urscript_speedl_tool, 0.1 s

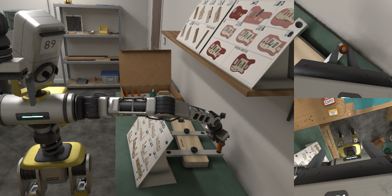R -377 271 528, 0 100 0, -99 0 -14, 110. L 414 666 902, 44 85 29, 55 0 -84, 24. Base. Camera 783, 2 42 91, 100 -4 0

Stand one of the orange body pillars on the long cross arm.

speedl(in_tool([0.000, 0.000, 0.000, 0.00, 0.00, 0.00]), a=5) # right
rq_move(0) # right
speedl(in_tool([-0.007, 0.001, 0.010, 0.00, 0.00, 0.00]), a=5) # left
rq_move(254) # left
set_base([0.000, 0.000, 0.00])
